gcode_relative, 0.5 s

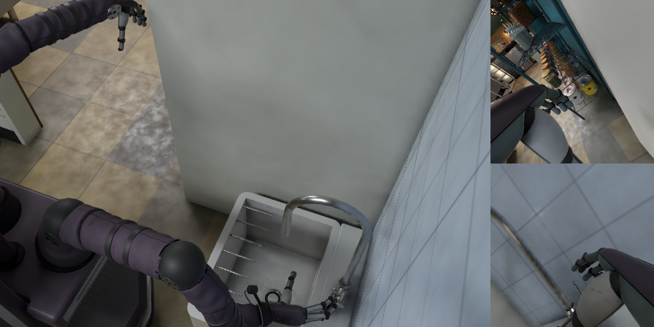R 234 -797 505, 92 -30 -25, -27 -95 17, 114, tips 15 -20 139, 21 108 141, 3 115 139, -12 102 137, -28 111 118. L 676 -40 846, 0 0 -100, -100 0 0, 114, tips 15 24 137, 21 -109 141, 4 -109 140, -13 -110 136, -28 -111 118. Camera -293 -803 1755, 55 22 -80, 36 -93 0

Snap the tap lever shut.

T1 G91 G1 X-63.2 Y25.1 Z68.3 A-6.7 B3.9 C6.2 S114.2
T1 M100 (middle) 0.1 -2.4 0.7
T1 M100 (ring) 0.0 3.5 -0.3
T2 G91 G1 X0.1 Y0.8 Z0.0
